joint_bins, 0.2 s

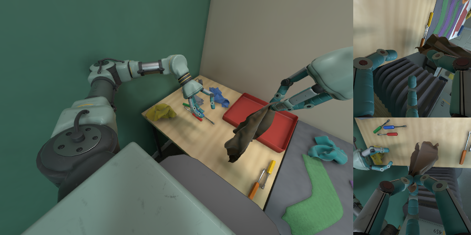R joints 113 28 -82 104 -93 96 2, 433 -11 370, 3 37 -93, -66 -69 -30, 2, tips 0 -6 148, 8 7 148, -7 7 147. L joints 75 63 -77 105 -75 74 -42, 452 187 191, -5 -76 -65, 62 -53 58, 61, tips 0 38 147, 33 -19 146, -33 -19 146. Torso joints 360. Base. Camera 85 51 590, 49 41 -77, 64 -77 0

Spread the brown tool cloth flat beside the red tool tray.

128 128 128 128 128 128 128 0 128 128 128 128 128 128 128 128 128 128 128 128 128 128 128 128 109 128 128 128 128 128 128 128 128 128 128 128 128 128
